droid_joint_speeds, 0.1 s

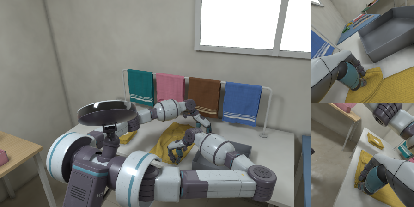R joints 112 64 -82 125 96 -54 -22, 580 -141 821, 1 0 -100, 19 98 0, 6, tips 22 43 153, 29 67 154, 6 72 154. L joints 118 -2 -81 41 105 -65 -50, 911 -224 822, 1 0 -100, -7 100 0, 8, tips 21 -43 154, 30 -73 155, 6 -71 154. Torso joints 292. Base. Camera -527 -597 1816, 79 42 -44, 44 -90 -4

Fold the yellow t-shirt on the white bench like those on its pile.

[0.00, -0.02, 0.00, 0.01, -0.02, 0.00, 0.03, 1.00, 0.000, 0.014, 0.001, 0.000, -0.012, 0.001, 0.000, -0.013, 0.005, 0.00, 0.02, 0.01, 0.03, -0.01, 0.00, 0.00, 1.00, -0.001, -0.019, 0.000, 0.000, 0.016, 0.000, 0.000, 0.015, 0.000, 0.000, 0.000, 0.000, 0.00]
